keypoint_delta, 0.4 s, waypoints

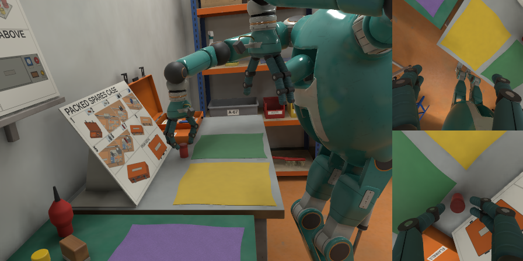R -76 345 981, 0 100 0, -80 0 -60, 46, tips 0 -32 145, 12 31 147, -12 31 147. L 154 151 731, 1 100 0, -45 0 89, 126, tips 0 75 145, 12 -74 147, -12 -74 147. Base. Camera 400, -3 30 95, 100 9 0

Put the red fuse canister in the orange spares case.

R500510500495500497504499503t500502500i500498499m500499500 L500500500
